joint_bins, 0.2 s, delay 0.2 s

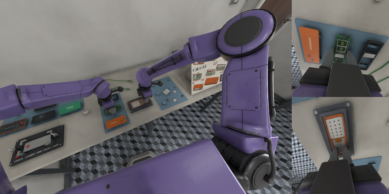R joints 135 17 33 109 -34 -55 -30, 464 -123 880, 0 0 -100, 99 11 0, 18. L joints 113 29 58 106 84 77 -38, 464 92 871, 0 0 -100, 99 12 0, 42. Torso joints 705. Base. Head -17 54. Camera 120 -21 1411, 56 -17 -81, -29 -96 0

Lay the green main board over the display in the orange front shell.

131 129 129 128 131 125 128 50 128 128 128 128 128 128 128 106 128 128 128 128 128 128
